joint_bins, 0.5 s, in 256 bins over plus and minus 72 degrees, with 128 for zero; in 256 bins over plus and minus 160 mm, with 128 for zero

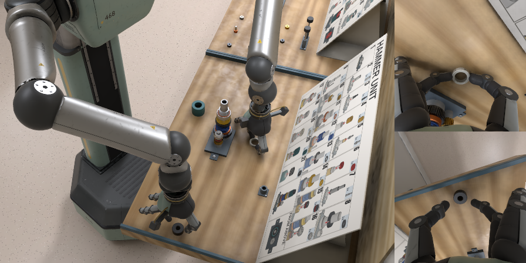R joints 99 36 -121 84 -65 10 -52, 585 -274 843, -1 0 -100, -98 -18 1, 42, tips 0 -31 145, 23 98 133, 0 29 147, -23 100 131. L joints 99 13 -129 86 -54 11 -47, 557 96 802, 0 0 -100, 86 -50 0, 28, tips 0 25 128, 23 -98 134, 0 -21 130, -23 -97 134. Torso joints 718. Camera 1014 -663 1945, -42 46 -78, 74 67 0

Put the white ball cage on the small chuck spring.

128 128 128 128 128 128 128 84 128 128 128 128 128 128 128 128 128 128 128 128 130 130 130 132 126 128 132 26 128 128 128 128 132 131 128 129 128 128 131 130 128
